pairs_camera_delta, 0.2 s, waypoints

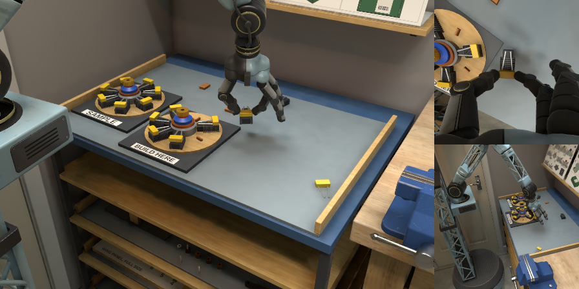R 78 -99 1256, 2 72 69, 100 1 -4, 29, tips 0 -27 175, 30 95 176, 0 26 177, -30 94 177. Camera 718, 0 -84 -54

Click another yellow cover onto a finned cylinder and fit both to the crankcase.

position x=-82 y=+11 z=-17 rotation rx=-0.4 ry=-28.3 rz=-17.3 grip=-16 thumb thumb_x=+0 thumb_y=+14 thumb_z=-5 index index_x=+0 index_y=+1 index_z=-1 middle middle_x=+0 middle_y=-22 middle_z=-8 ring ring_x=+0 ring_y=+1 ring_z=-1
